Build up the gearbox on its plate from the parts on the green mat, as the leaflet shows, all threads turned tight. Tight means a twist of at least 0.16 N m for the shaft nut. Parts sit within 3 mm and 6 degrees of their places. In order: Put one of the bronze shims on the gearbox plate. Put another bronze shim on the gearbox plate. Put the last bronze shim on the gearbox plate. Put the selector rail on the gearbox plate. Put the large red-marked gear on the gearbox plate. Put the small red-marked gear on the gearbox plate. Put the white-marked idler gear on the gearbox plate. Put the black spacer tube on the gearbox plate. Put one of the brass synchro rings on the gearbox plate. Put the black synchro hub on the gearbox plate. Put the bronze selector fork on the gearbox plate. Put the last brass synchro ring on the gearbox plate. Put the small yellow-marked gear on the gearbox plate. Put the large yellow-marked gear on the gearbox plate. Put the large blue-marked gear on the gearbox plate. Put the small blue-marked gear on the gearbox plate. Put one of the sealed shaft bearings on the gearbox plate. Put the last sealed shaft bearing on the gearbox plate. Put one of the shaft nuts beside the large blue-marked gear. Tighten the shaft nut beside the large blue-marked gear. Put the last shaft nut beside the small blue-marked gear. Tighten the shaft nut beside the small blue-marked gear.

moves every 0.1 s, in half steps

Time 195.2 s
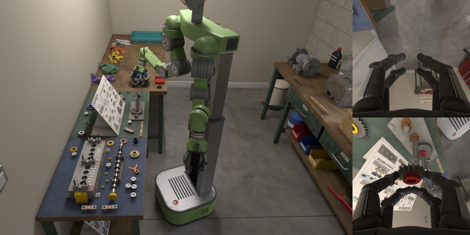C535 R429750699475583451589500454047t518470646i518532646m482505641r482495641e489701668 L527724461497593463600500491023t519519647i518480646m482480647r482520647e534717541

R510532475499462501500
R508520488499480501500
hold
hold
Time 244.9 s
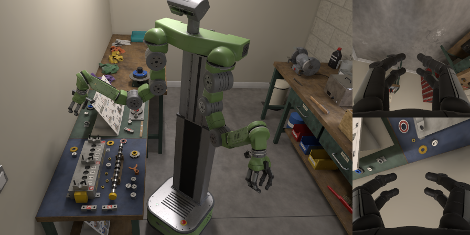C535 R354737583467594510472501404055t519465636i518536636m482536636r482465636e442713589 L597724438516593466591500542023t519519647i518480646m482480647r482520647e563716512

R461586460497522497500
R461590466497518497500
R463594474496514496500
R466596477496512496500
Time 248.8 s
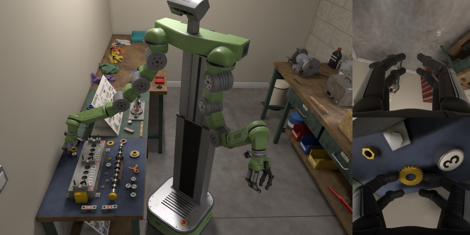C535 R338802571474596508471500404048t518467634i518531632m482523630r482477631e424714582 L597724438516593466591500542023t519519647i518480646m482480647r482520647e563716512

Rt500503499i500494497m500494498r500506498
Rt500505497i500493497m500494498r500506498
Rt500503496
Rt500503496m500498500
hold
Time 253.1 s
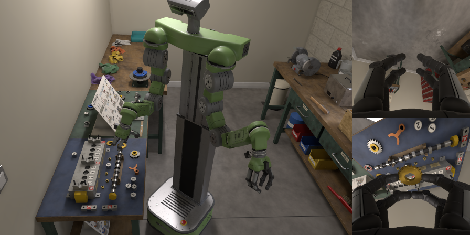C535 R432744520471595507474500403042t519470632i518527630m482507625r482493624e471713584 L598724438516593466591500542023t519519647i518480646m482480647r482520647e563716512

R607506490499504496500e516470521
R601510489499504496500e511472512
R585510490500504497500e507478505
R563508492500504497500e504486499
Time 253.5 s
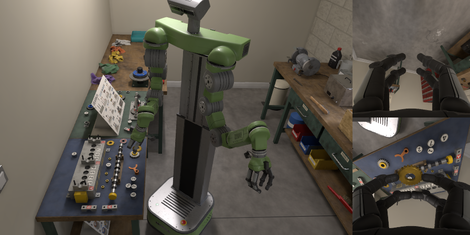C535 R451746517472596508471500404042t519470632i518527630m482507625r482493624e474707587 L597724438516593466591500542023t519519647i518480646m482480647r482520647e563716512

R534504496e501492499
hold
R501500504
hold
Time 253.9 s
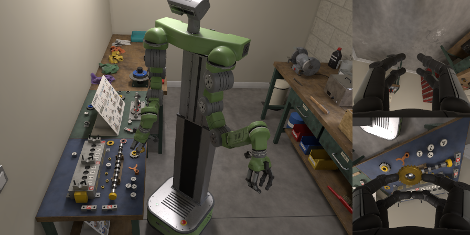C535 R454747517473596508471500404042t519470632i518527630m482507625r482493624e474706586 L597724438516593466591500542023t519519647i518480646m482480647r482520647e563716512

hold
hold
B498498497
B492491490
B483481479
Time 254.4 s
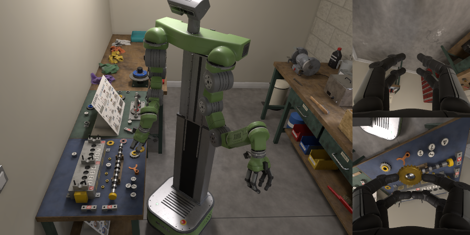C535 R453747519473596509470500405042t519470632i518527630m482507625r482493624e474706589 L596724438515593466591500541023t519519647i518480646m482480647r482520647e562716514

B473471468
B466463459
R496496517 B461458452
B457455449
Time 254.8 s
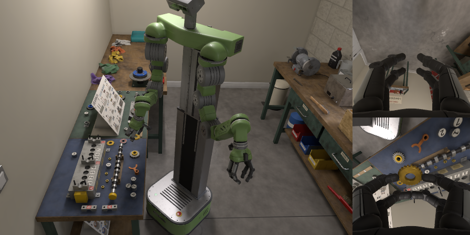C535 R443747549475596511459500409042t519470632i518527630m482507625r482493624e472707616 L575723452511593464595500530023t519519647i518480646m482480647r482520647e551716531

B456455448
B458456449
B462460453
B467466460
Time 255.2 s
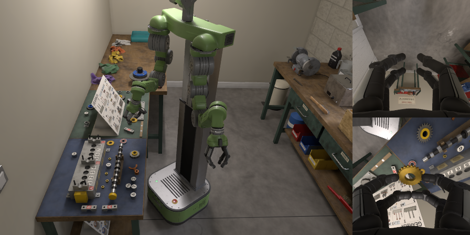C535 R436747588477596515446500416042t519470632i518527630m482507625r482493624e474706648 L552723472506593463599500515023t519519647i518480646m482480647r482520647e540716553

B474473468
B483481478
B492491490
B497494494
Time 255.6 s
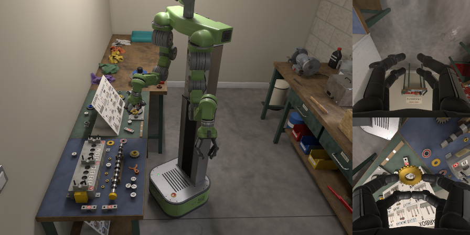C535 R435746607478596516440499420042t519470632i518527630m482507625r482493624e477707664 L542723484503592462600500508023t519519647i518480646m482480647r482520647e536716563

B497486488
B495473478
B491461468
Ri501483492 B488451460
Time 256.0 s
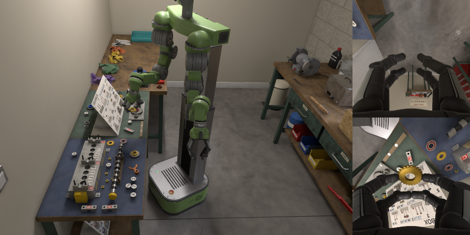C535 R430747617479596519435501424042t519470632i518527630m482507625r482493624e475707676 L530726488500593464600501502023t519519647i518480646m482480647r482520647e527716573

B485443454
B484439451
Ri501483492 B484440450
Ri501483492 B485443451
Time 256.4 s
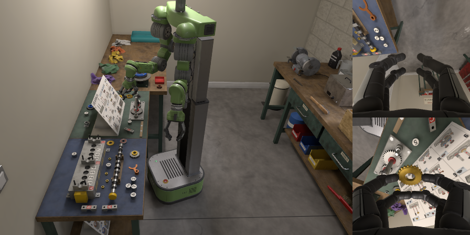C535 R420747661482596520425500434042t519470632i518527630m482507625r482493624e473706708 L500723518495593462599500488023t519519647i518480646m482480647r482520647e510716598

Ri501483492 B486447455
Rt500511495i501483491 B488454462
B491464469
B494475478
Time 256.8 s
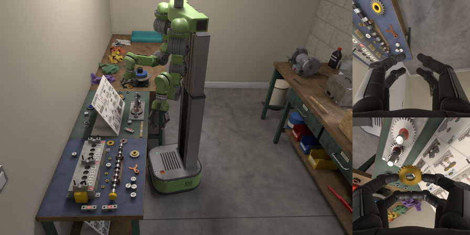C535 R417747692484596522418500443042t519469632i518527629m482507625r482493624e475706733 L479723541491593463597500476023t519519647i518480646m482480647r482520647e499716619

B497487489
Ri501483492
Ri501484492
Ri501484492
